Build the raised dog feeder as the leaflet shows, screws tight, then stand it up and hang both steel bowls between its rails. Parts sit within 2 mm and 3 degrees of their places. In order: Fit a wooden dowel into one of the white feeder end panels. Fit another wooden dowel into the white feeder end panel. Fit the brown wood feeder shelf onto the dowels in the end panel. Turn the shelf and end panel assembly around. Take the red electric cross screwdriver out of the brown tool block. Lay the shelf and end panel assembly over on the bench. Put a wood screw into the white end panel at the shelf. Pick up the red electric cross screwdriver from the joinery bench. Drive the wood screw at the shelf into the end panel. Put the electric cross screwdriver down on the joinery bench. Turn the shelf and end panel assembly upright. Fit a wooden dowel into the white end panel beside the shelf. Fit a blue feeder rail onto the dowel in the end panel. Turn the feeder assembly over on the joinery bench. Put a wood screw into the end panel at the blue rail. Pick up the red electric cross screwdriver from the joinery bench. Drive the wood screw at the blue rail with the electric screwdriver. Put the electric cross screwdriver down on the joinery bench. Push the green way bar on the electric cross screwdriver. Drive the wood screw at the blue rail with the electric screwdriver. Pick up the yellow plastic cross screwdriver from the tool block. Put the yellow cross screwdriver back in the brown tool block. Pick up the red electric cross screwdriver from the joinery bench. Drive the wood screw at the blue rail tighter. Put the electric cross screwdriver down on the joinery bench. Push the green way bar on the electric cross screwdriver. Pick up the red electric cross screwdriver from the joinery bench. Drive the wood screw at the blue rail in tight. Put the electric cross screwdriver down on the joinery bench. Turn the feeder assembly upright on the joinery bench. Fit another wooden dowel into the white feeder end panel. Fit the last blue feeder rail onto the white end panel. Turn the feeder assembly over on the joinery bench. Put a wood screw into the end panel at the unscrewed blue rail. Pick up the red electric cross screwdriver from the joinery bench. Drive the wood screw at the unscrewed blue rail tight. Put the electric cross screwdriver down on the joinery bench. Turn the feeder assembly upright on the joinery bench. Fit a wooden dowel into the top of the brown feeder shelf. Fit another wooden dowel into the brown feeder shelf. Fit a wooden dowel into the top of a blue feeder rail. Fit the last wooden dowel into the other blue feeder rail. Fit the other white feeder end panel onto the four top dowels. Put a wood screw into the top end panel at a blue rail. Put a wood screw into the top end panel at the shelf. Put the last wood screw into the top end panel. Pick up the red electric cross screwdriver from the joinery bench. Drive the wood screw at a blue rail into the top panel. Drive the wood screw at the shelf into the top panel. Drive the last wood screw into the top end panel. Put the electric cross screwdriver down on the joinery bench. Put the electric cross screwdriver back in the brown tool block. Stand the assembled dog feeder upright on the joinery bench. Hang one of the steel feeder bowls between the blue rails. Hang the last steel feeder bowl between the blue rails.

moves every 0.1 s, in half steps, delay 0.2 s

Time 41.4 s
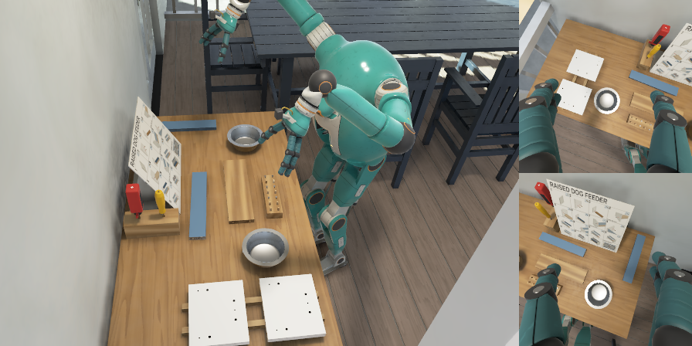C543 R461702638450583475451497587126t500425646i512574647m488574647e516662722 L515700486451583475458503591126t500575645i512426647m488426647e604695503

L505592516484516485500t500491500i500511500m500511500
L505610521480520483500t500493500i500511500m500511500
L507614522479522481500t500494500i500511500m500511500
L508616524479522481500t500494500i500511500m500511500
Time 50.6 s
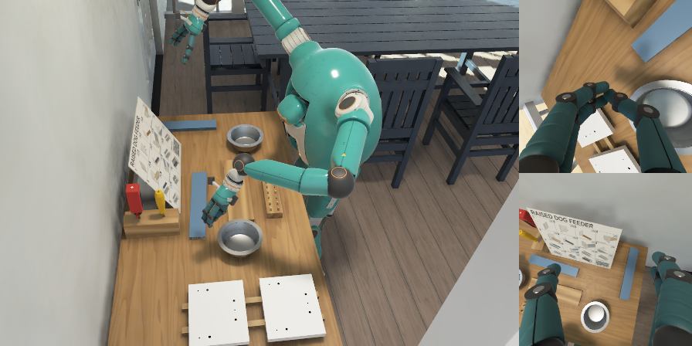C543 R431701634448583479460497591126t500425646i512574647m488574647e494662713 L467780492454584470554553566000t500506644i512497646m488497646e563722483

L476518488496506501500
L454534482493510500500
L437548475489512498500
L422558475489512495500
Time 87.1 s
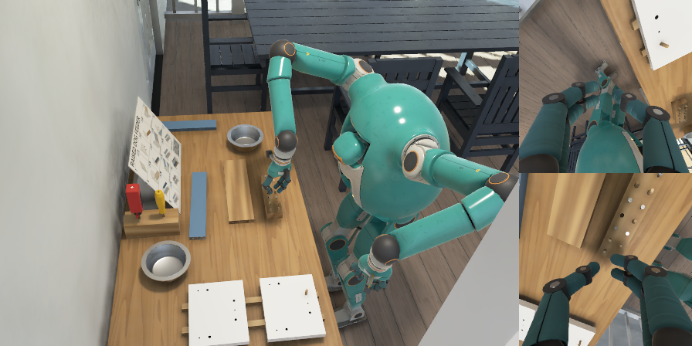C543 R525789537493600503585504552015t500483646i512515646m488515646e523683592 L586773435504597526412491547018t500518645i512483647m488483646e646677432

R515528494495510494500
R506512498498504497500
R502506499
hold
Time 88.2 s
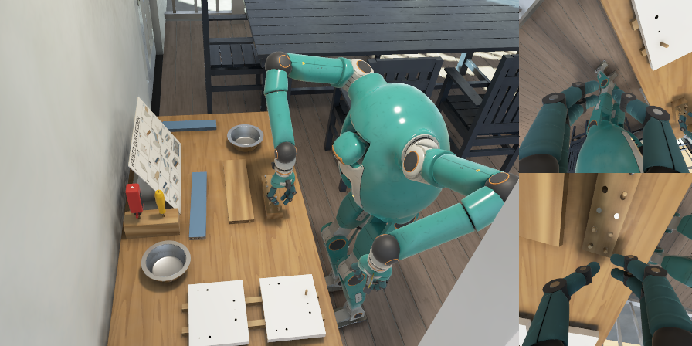C543 R529797535500600500589500545015t500483646i512515646m488515646e521690591 L586773435504596526412491547018t500518645i512483647m488483646e646677432

R500532503
R501530504
R500524503
R500514500
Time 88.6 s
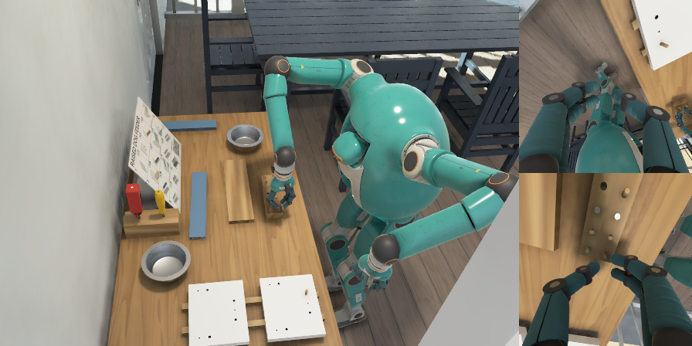C543 R529803535500600500590500544015t500483646i512515646m488515646e520693590 L586773435504596526412491547018t500518645i512483647m488483646e646677432

R500508500
hold
hold
hold
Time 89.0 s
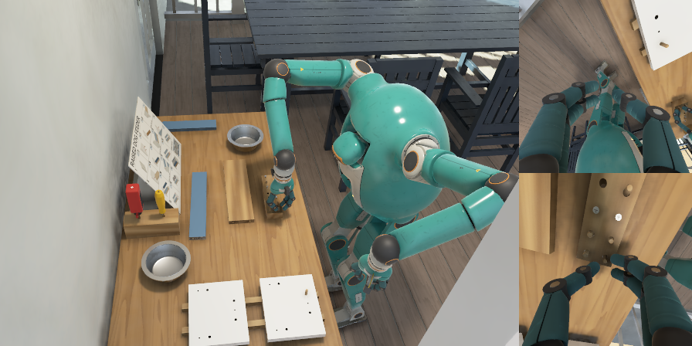C543 R529806536500600500590500544015t500483646i512515646m488515646e520695589 L586773435504596526412491547018t500518645i512483647m488483646e646677432

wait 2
R500502500
R500504500
R500506500
R500508500
R498508501
R498506501
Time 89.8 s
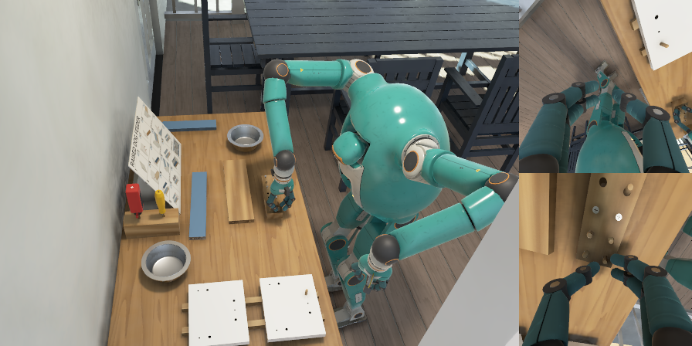C543 R528807536500600500590500544015t500483646i512515646m488515646e520696589 L586773435504596526412491547018t500518645i512483647m488483646e646677432

R500502500
hold
hold
Rt500506500i500496501m500496501
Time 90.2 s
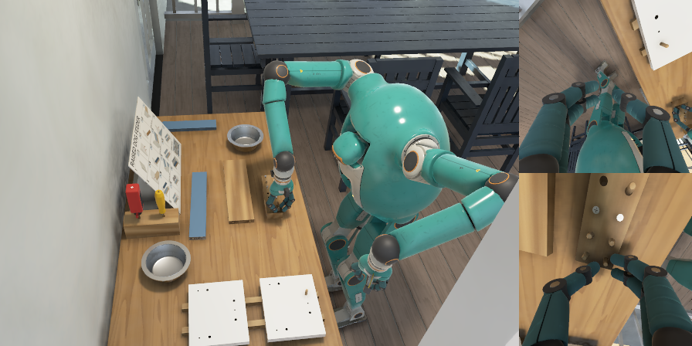C543 R528808536500600500590500544015t500483646i512515646m488515646e520697589 L586773435504596526412491547018t500518645i512483647m488483646e646677432

hold
Rt500506500i500495500m500495500
Rt500506500i500494500m500494500
Rt500506500i500494500m500494500
Rt500501500i500499500m500494500
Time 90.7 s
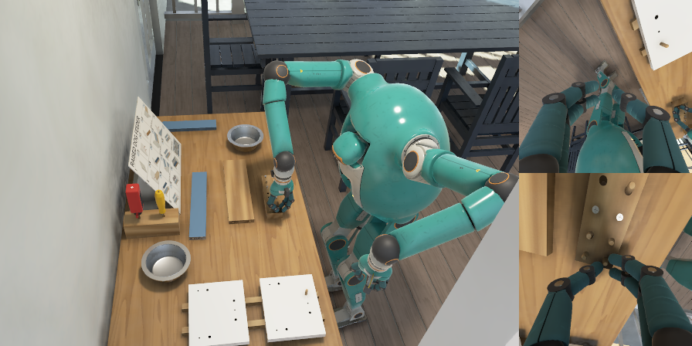C543 R528808536500600500590500544005t500489646i512511647m488511647e520697589 L586773435504596526412491547018t500518645i512483647m488483646e646677432

Rt500501499i500498499m500499499
Rm500501499
hold
hold
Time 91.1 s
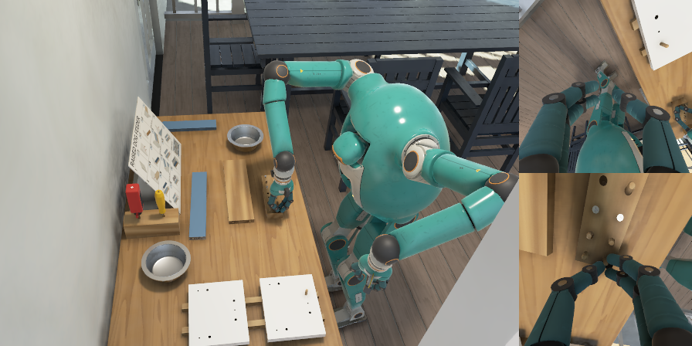C543 R528808536500600500590500544000t500491646i512510648m488506647e520697589 L586773435504596526412491547018t500518645i512483647m488483646e646677432

hold
R500498500
R500496500
R500492500
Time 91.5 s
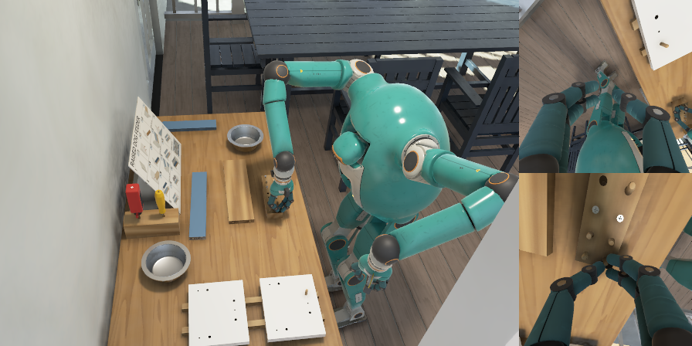C543 R528808536500600500590500544001t500491646i512510647m488507646e520697589 L586773435504596526412491547018t500518645i512483647m488483646e646677432

R500486500
R500482500
R500480500
R500482500
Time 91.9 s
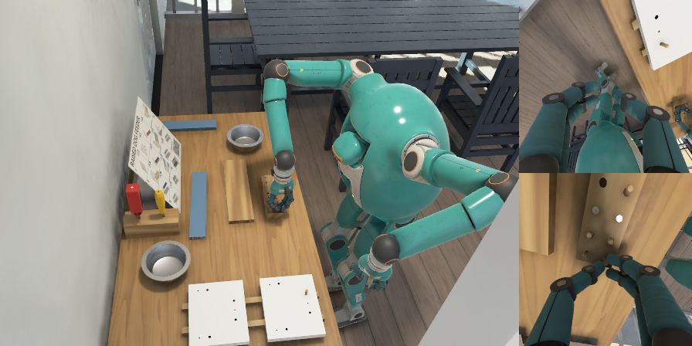C543 R528806536500600500590500544001t500491646i512510647m488508646e520696589 L586773435504596526412491547018t500518645i512483647m488483646e646677432

R499486498
R500492500
R500496500
hold
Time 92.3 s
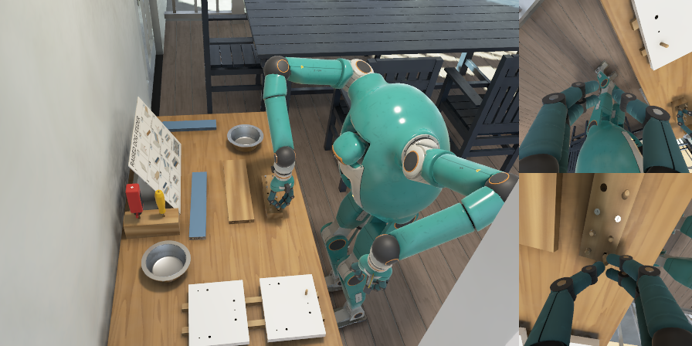C543 R528802536500600500590500544001t500491646i512510647m488508646e520693590 L586773435504596526412491547018t500518645i512483647m488483646e646677432

hold
R500494500
R500488500
R500474500
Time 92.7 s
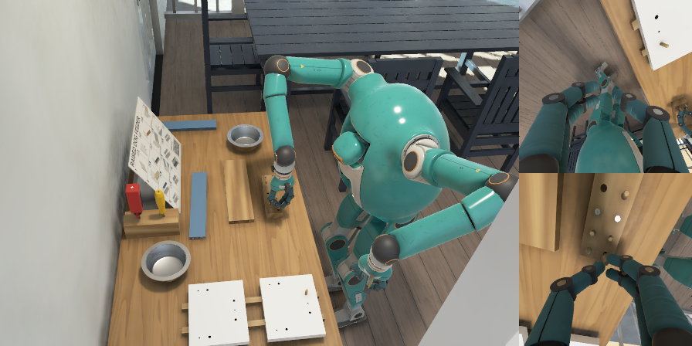C543 R528801536500600500590500544001t500491646i512510647m488508646e520692591 L586773435504596526412491547018t500518645i512483647m488483646e646677432

R500462500e507472510
R500462500e507472510
R502472499e505480506
R503490500e500494503
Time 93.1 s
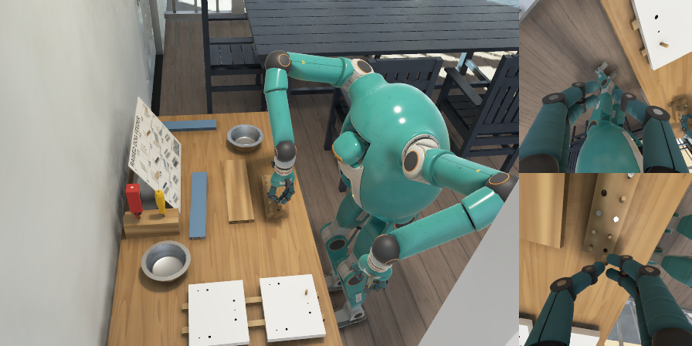C543 R528795536500600500590500544001t500491646i512510647m488508646e521689592 L586773435504596526412491547018t500518645i512483647m488483646e646677432

Re500496503
R497498500
hold
R500500500 B500500501
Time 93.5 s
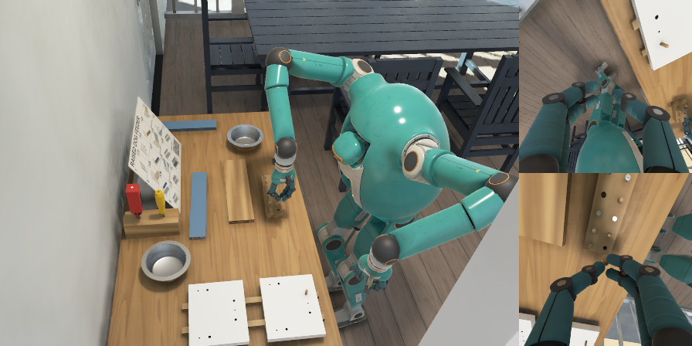C543 R529793536500600500590500544001t500491646i512510647m488508646e521686593 L586773435504596526412491546018t500518645i512483647m488483646e646677432

B503504507
B507510520
B511518534
B515525546
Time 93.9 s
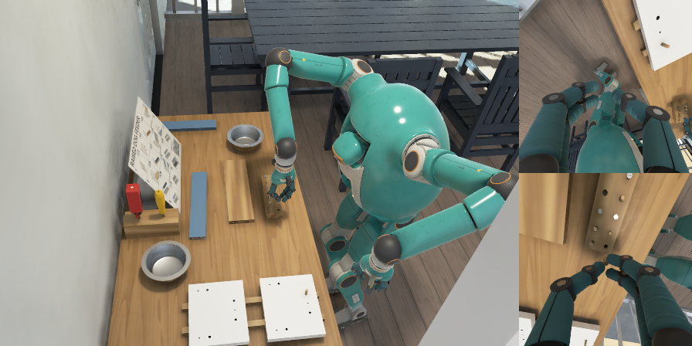C543 R528793532500600500589500546001t500491646i512510647m488508646e520686588 L588773433503597526411491544018t500518645i512483647m488483646e648677431

B518530555
B519533560
B520534562
B519533561
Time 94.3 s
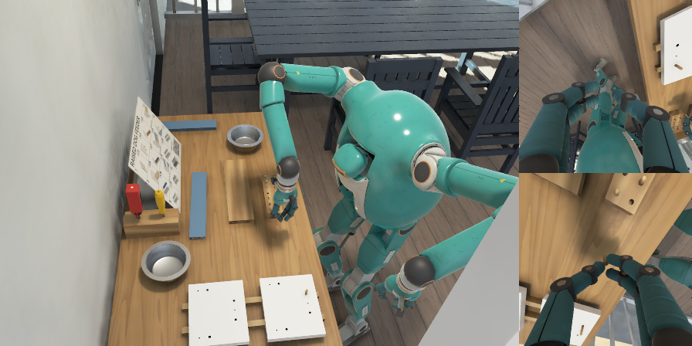C543 R530793507500600500582500558001t500491646i512510647m488508646e515686567 L603773418500596526406491532018t500518645i512483647m488483646e660677425

B518530555
B515525547
B511519535
B507512523
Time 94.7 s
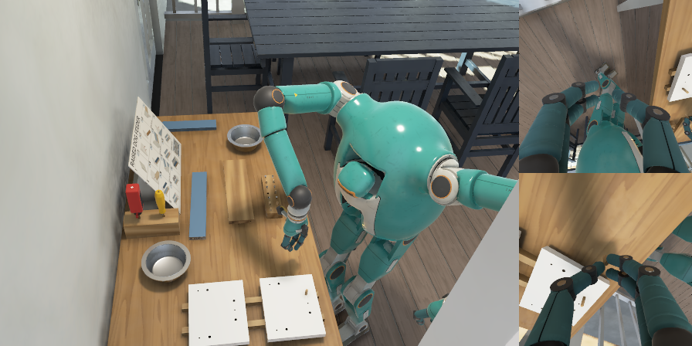C543 R537793477500600500570500571001t500491646i512510647m488508646e512686532 L624773401495596526402491515018t500518645i512483647m488483646e680677418

hold
hold
hold
hold
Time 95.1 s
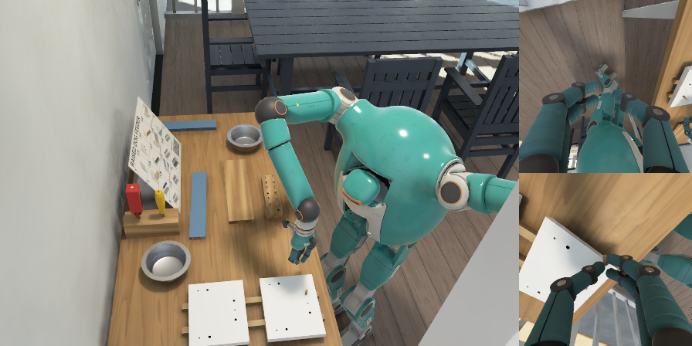C543 R541793467500600500566500575001t500491646i512510647m488508646e512686518 L632774397493596526401491509018t500518645i512483647m488483646e689677417

hold
hold
hold
hold
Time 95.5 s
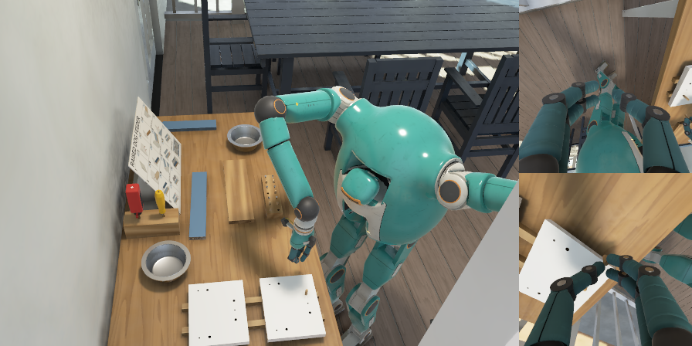C543 R541793468500600500566500575001t500491646i512510647m488508646e512686519 L632773397494596526401491509018t500518645i512483647m488483646e688677417

R501500484500502500500
R500502463500504500500
R501500437500508500500
R502492419500514500500
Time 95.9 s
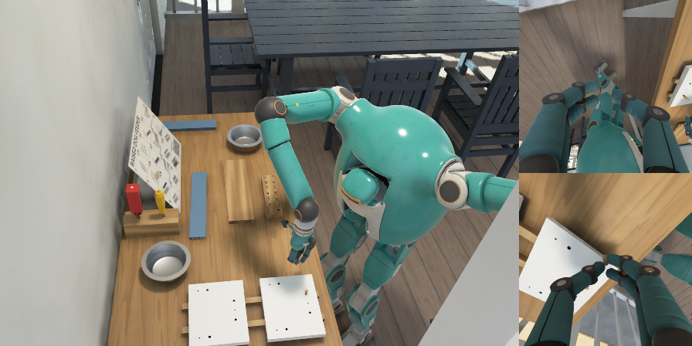C543 R540793466500600500567500574001t500491646i512510647m488508646e513687518 L632773397494596525401491509018t500518645i512483647m488483646e688677417

R505476409500520500500
R510464408499526498500
R514472411497530500500
R518492413498528501500
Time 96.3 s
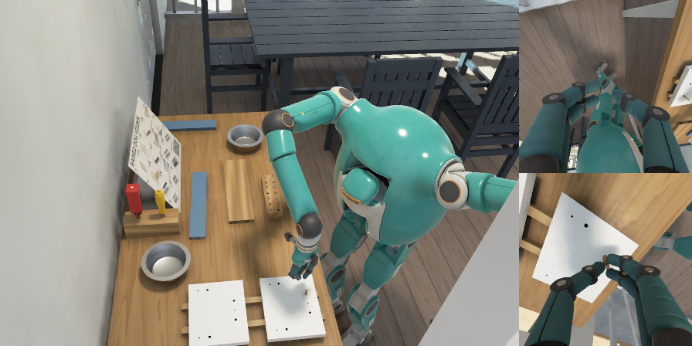C543 R541789448500600500575500566001t500491646i512510647m488508646e518692510 L632773397494596525401491509018t500518645i512483647m488483646e688677417

R517520425498522501500
R515540439498516501500
R508542464
R504536485500502500500
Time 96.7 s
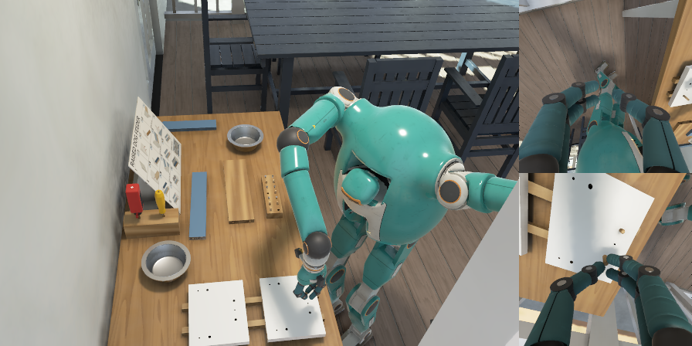C543 R545790431501600500586500550001t500491646i512510647m488508646e529700499 L632773397494596525401491509018t500518645i512483647m488483646e688677417

R499522498
R498512501498500501500
hold
hold
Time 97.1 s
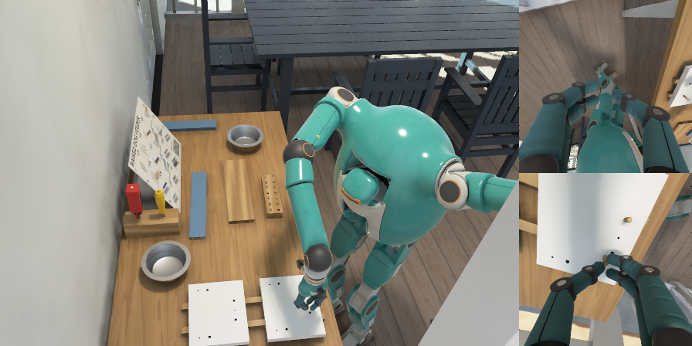C543 R546796428501600500587499549001t500491646i512510647m488508646e534708495 L632773397494596525401491509018t500518645i512483647m488483646e688677417

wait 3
R503504500
R508508501
R514514505
R515518507
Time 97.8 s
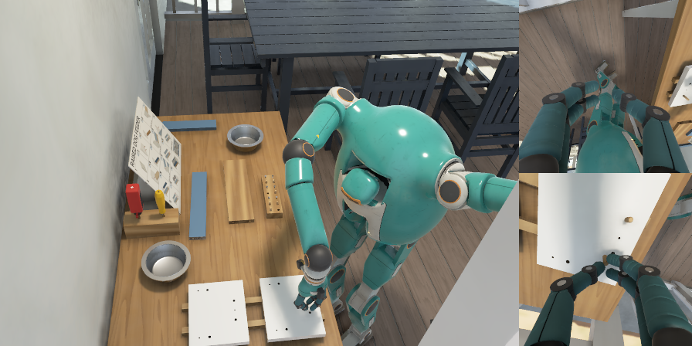C543 R546797428500600499587500549001t500491646i512510647m488508646e533708495 L632773397494596525401491509018t500518645i512483647m488483646e688677417

R514516505
R510512503
R504506502
hold
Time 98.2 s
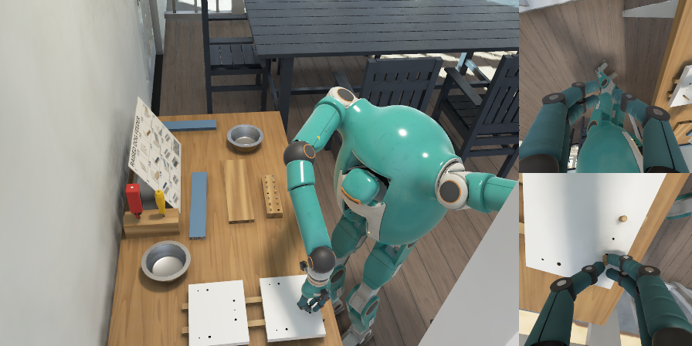C543 R549800429500600500587500549001t500491646i512510647m488508646e534709495 L632773397494596526401491509018t500518645i512483647m488483646e688677417

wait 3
R500500500
R500502500
R502506499
R502510499
R500510497
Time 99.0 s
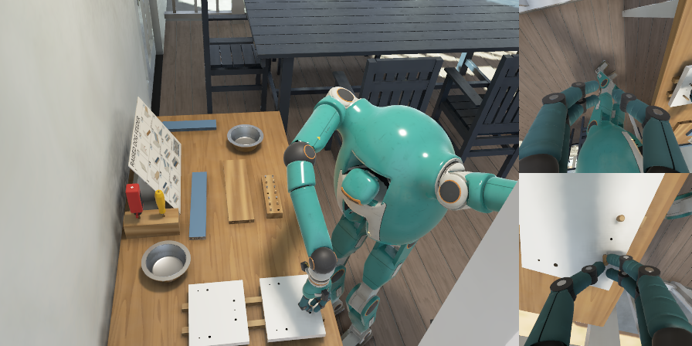C543 R549801429500600499587500549001t500491646i512510647m488508646e534709495 L632773397494596526401491509018t500518645i512483647m488483646e688677417

R500508497
hold
Ri500498499
R501502502
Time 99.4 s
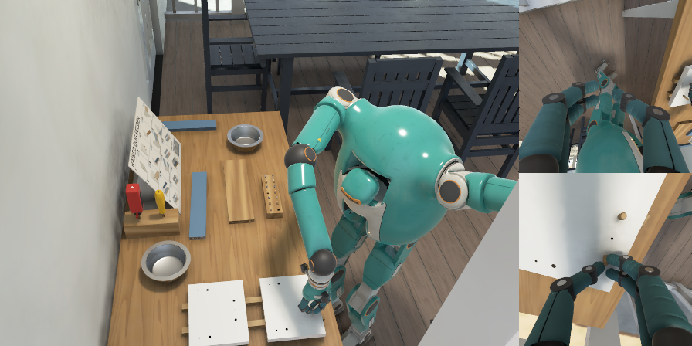C543 R549803429500600499587500549001t500491646i512509647m488508646e535711494 L632773397494596526401491509018t500518645i512483647m488483646e688677417

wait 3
Rt500501500i500499500
Rt500499500i500501500m500501500
Rt500498500i500502500m500503500
Rt500496500i500504500m500504500
Rt500496500i500505500m500505500
Rt500493500i500507500m500507501
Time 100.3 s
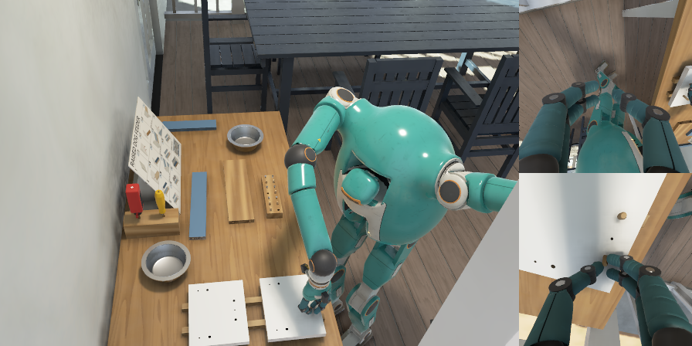C543 R550803429500600500587500549004t500489646i512510647m488509646e535711494 L632773397494596526401491509018t500518645i512483647m488483646e688677417

Rm500506500
Rt500497499m500504500
Ri500501500
hold
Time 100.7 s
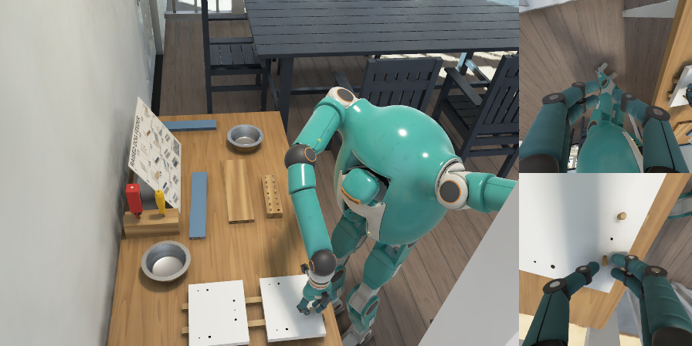C543 R550803429500600500587500549017t500482646i512517647m488516647e535711494 L632773397494596526401491509018t500518645i512483647m488483646e688677417

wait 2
R500498500
R500494500
R500482500
R500472500
R500468500
